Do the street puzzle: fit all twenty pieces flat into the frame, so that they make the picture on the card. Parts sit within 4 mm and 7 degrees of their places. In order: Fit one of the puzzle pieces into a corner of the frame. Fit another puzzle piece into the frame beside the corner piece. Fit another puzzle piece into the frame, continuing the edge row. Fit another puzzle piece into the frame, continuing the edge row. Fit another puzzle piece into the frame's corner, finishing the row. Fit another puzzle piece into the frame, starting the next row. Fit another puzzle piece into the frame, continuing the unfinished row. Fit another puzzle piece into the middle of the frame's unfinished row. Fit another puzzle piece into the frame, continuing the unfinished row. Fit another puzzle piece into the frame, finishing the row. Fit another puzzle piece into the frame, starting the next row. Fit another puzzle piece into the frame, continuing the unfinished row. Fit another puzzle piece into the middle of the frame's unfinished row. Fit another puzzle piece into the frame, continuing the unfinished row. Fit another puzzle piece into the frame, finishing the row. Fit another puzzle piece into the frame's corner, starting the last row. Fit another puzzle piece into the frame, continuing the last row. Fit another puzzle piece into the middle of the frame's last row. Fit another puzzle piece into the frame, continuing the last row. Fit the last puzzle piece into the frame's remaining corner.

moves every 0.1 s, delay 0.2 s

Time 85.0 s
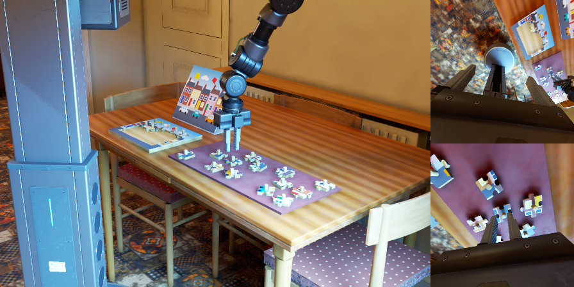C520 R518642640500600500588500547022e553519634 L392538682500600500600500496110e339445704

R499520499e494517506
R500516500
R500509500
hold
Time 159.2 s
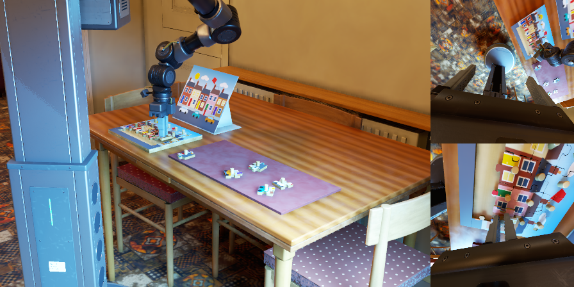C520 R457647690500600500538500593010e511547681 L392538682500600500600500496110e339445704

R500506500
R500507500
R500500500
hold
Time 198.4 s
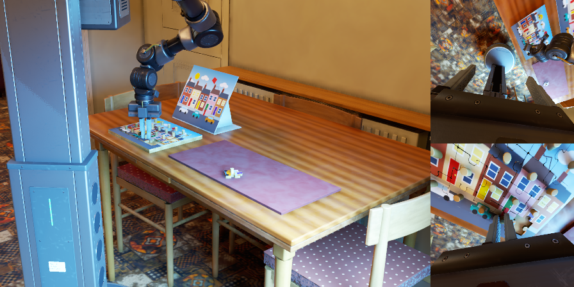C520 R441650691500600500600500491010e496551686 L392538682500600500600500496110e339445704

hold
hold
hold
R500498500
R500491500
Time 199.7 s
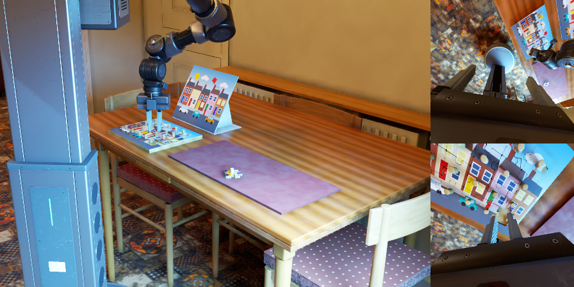C520 R452641685500600500600500491022e506547684 L392538682500600500600500496110e339445704

R564498458
R561498454e555477446
R558499451e550474443
R553499448
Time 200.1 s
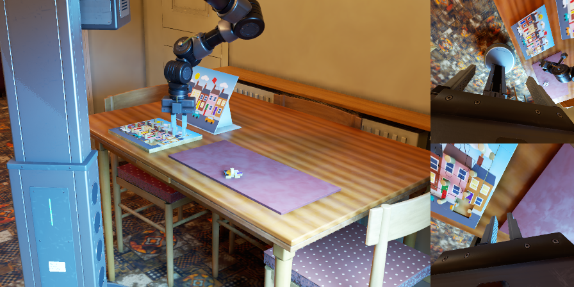C520 R476640670500600500600500491022e528541668 L392538682500600500600500496110e339445704

R551501445
R548501441
R544502439
R540502438
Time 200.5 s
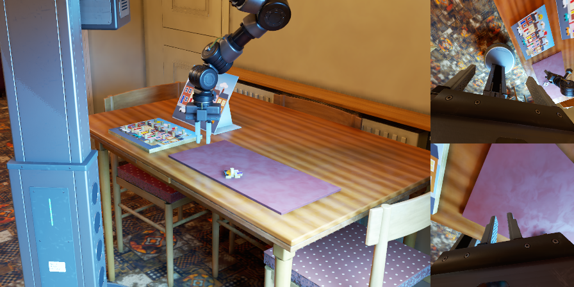C520 R497640650500600499600500491022e546531645 L392538682500600500600500496110e339445704

R536503440
R530503447
R523502457
R515503471
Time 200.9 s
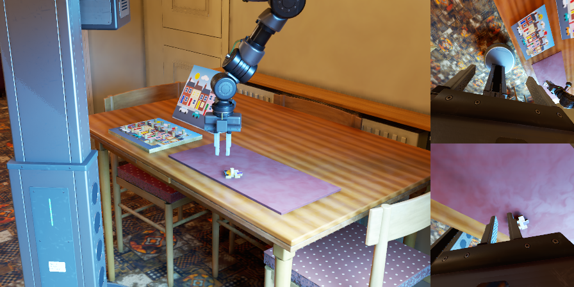C520 R512641626500600499600500491022e553521626 L392538682500600500600500496110e339445704

R509506482
R504513492
R501518497
R500519499e494518508
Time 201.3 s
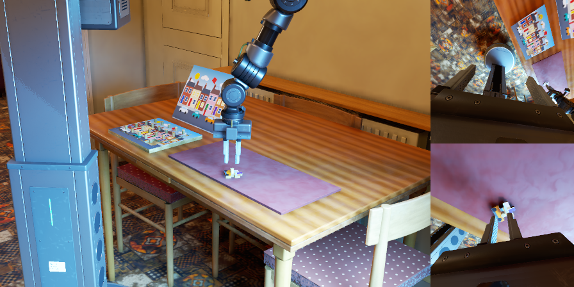C520 R517643615500600500600500491022e554519621 L392538682500600500600500496110e339445704

R499516500
R499509501
hold
hold
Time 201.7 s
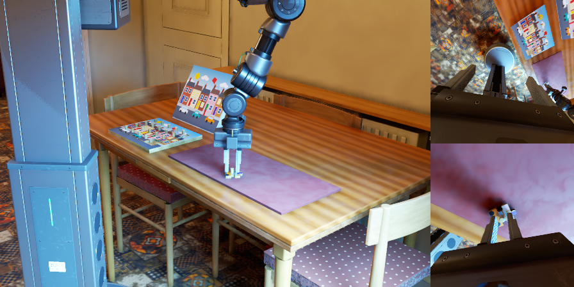C520 R517650615500600500600500491022e552525623 L392538682500600500600500496110e339445704

R500500500500500500478
hold
R500500500
hold
R500498500
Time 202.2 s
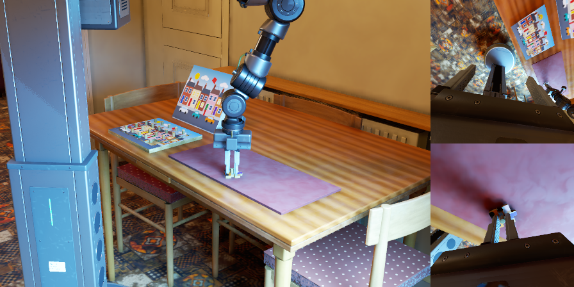C520 R517650615500600500600500491011e552526623 L392538682500600500600500496110e339445704

R500490500
R499482500
R495480502500499500500
R488483505500498500500
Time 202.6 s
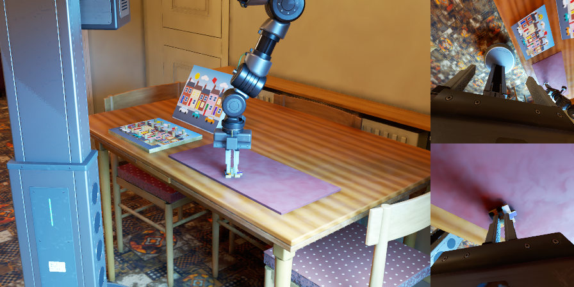C520 R517649615500600500600500491010e552525623 L392538682500600500600500496110e339445704

R477488511500496500500
R467491517500494500500
R455494523500491500500
R447496528500490500500
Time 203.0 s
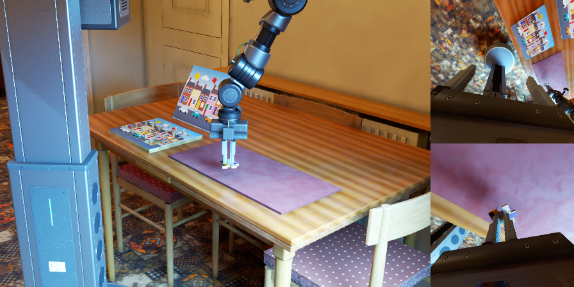C520 R513642616500600500600500493010e553521622 L392538682500600500600500496110e339445704

R443497533500489500500e482535536
R443498536500488500500e476537547
R444498540500488500500
R446499543500488500500
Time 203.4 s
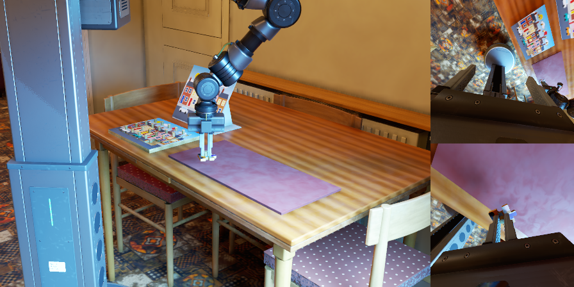C520 R494640627500600500600500506010e549530630 L392538682500600500600500496110e339445704

R452500546500488499500
R454501549499488499500
R458502553499488499500
R460503555499488499500e448505558
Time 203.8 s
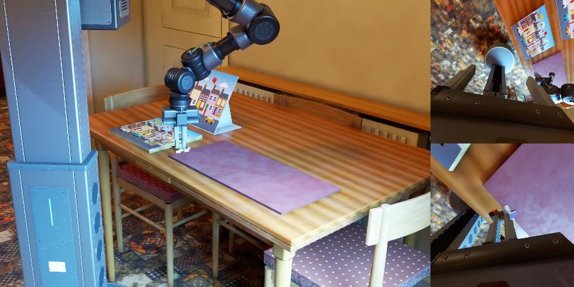C520 R474640643499600501597501523010e535544654 L392538682500600500600500496110e339445704

R464503555499489499500e454499548
R467503554500490500500e460496539
R473503547500491500500
R479503538500492500500
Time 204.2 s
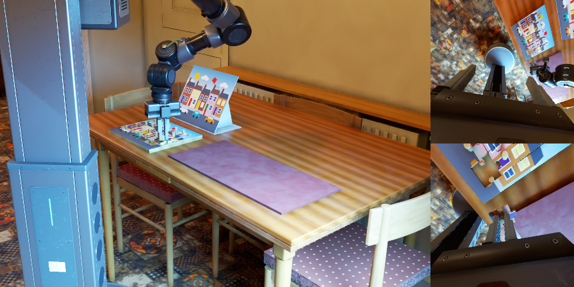C520 R458641664500600500593500538010e516547676 L392537682500600500600500496110e339445704

R485503527500495500500
R491504517500497500500
R496507508
R499510502
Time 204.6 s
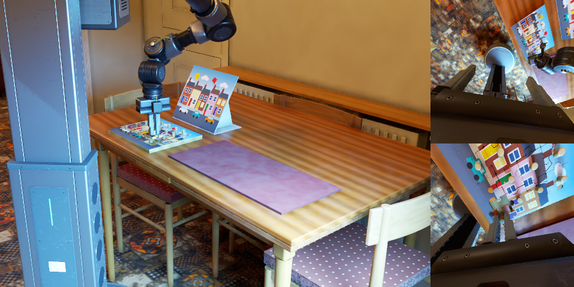C520 R450642680500600499588500547010e505546685 L392538682500600500600500496110e339445704

R500511499
R500509499
R500505500
hold
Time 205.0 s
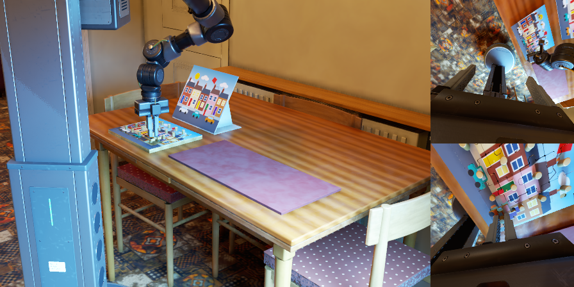C520 R449645682500600500588500548010e504547685 L392538682500600500600500496110e339445704

hold
R500500500
R500501500
R500502500
R500503499
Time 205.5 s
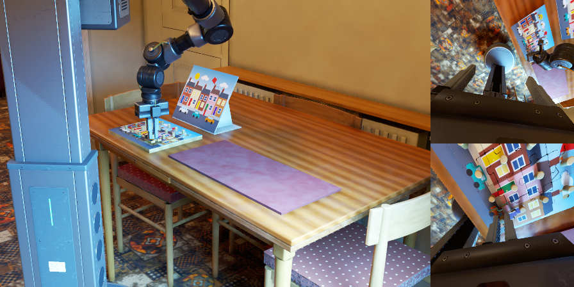C520 R449647682500600500588500548010e504548685 L392538682500600500600500496110e339445704

R500504500
R500505500
R500506500
R500505499
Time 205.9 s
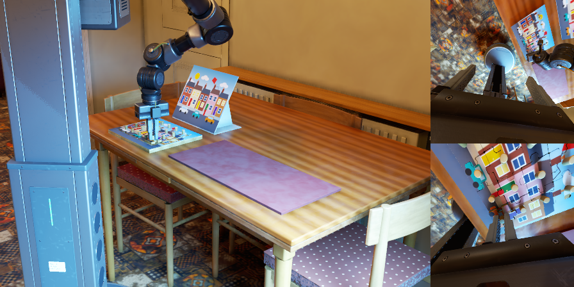C520 R449648682500600500588500548010e503549685 L392538682500600500600500496110e339445704

R499505500
hold
R500503499
R500503499
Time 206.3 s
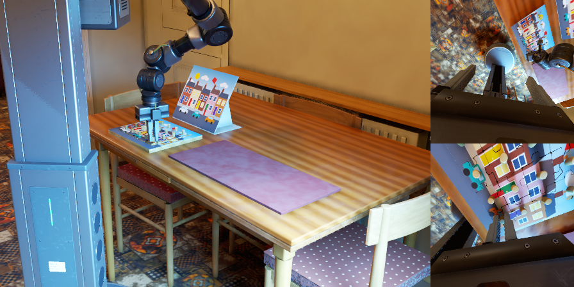C520 R449649682500600500588500548010e503549684 L392538682500600500600500496110e339445704

hold
hold
R500500500500500500500
hold
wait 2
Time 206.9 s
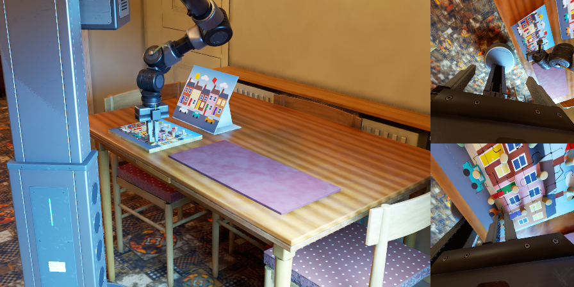C520 R449650682500600500588500548010e503550684 L392538682500600500600500496110e339445704

R500500500500500500512
hold
hold
hold
hold
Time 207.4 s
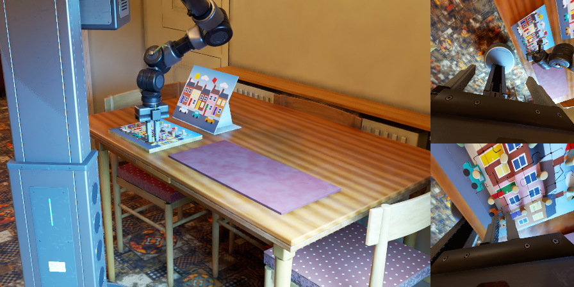C520 R449650682500600500588500548021e503550684 L392538682500600500600500496110e339445704

R500501499
R500502499
R500504499
R500504499
R500505499
hold
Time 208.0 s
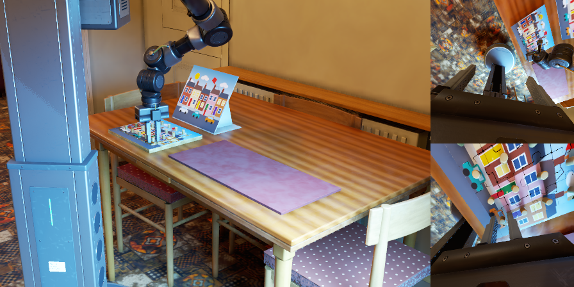C520 R449650682500600500588499548022e503550684 L392537682500600500600500496110e339445704

hold
hold
R500496500
R500489500
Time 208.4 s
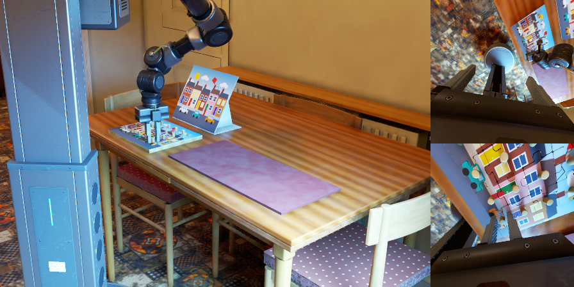C520 R449650682500600500587500548022e503550684 L392538682500600500600500496110e339445704

R500482500
R500481499
R500487500
hold
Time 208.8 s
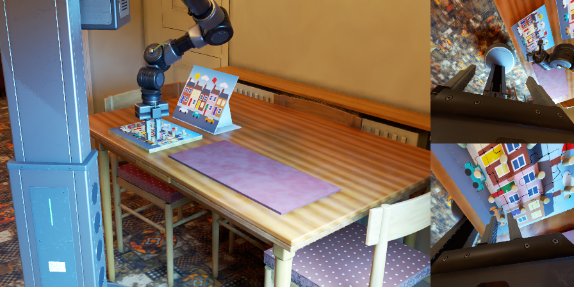C520 R449647682500600500588500548022e504548685 L392538682500600500600500496110e339445704

hold
hold
R500489503500500500540
R499478507500500500540
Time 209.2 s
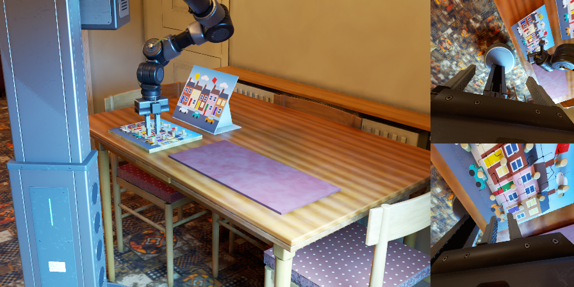C520 R449644682500600500588500548022e504547685 L392538682500600500600500496110e339445704

R497467517500500500540
R495464527499500500540
R492461542500500500540
R491463550500500500540e488461527
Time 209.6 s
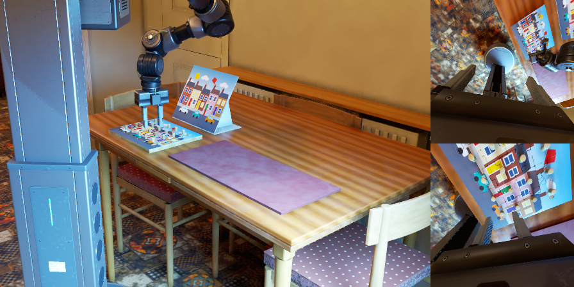C520 R448635686500600500588500548050e505543688 L392538682500600500600500496110e339445704

R491467554500500500538e484458528
R492471552e484463523
R493480541
R495486529
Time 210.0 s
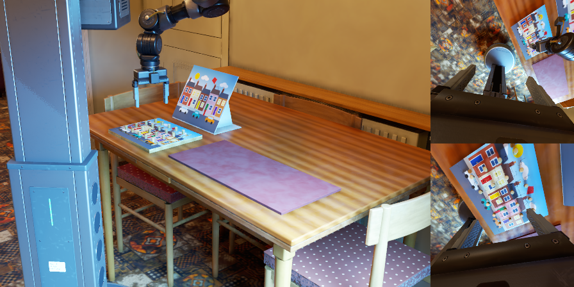C520 R445621705500600500587500548108e501529698 L392538682500600500600500496110e339445704

R497493515
hold
hold
hold
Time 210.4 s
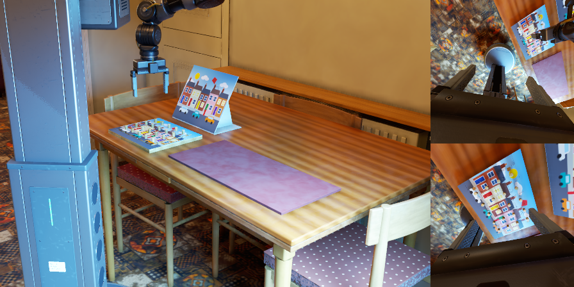C520 R443616716500600500587500548110e497522702 L392538682500600500600500496110e339445704

hold
hold
hold
hold
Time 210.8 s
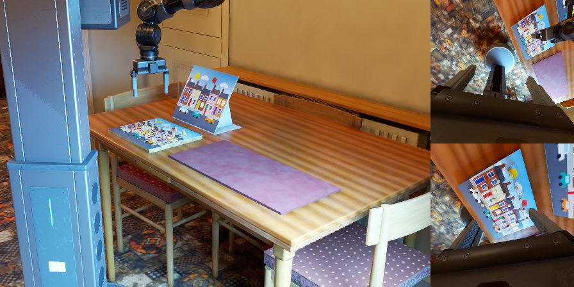C520 R443616715500600500588500548110e497522702 L392538682500600500600500496110e339445704

hold
hold
hold
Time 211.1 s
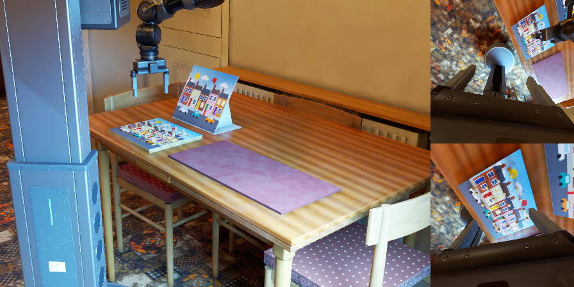C520 R443616715500600500588500548110e497522702 L392538682500600500600500496110e339445704

R500500500
done
